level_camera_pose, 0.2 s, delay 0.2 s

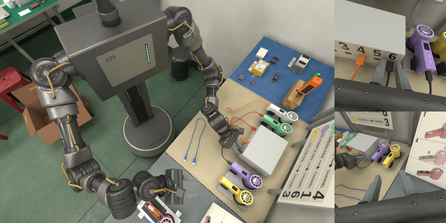R 87 673 11, 81 59 -1, -1 0 -100, 43. L 357 839 190, 62 58 -53, -65 0 -76, 23. Base. Camera 894, -2 89 45, 100 2 0
R522668253581559499499500400043 L589710297562558447435500424023 B500500500

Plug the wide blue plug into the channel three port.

L587707299561558446434500425023
